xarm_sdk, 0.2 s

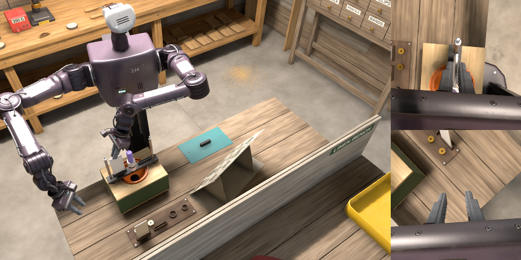R 552 -331 1003, 18 38 -91, 90 -43 0, 30. L 347 -150 1031, 9 -41 -91, -97 -23 0, 8. Base. Camera 1387 -117 2231, -65 22 -73, 33 94 -1
right.set_servo_cartesian([552.5, -331.5, 1002.7, -179.8, -24.9, 64.5])
right.set_gripper_position(233)
left.set_servo_cartesian([346.6, -150.2, 1030.7, 179.8, -24.8, -76.7])
left.set_gripper_position(63)
base.move(0.0, 0.0, 0.0)

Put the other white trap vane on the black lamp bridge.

right.set_servo_cartesian([552.7, -331.4, 1002.6, -179.8, -24.8, 64.5])
left.set_servo_cartesian([346.8, -151.2, 1039.0, 179.8, -24.8, -76.7])
left.set_gripper_position(70)
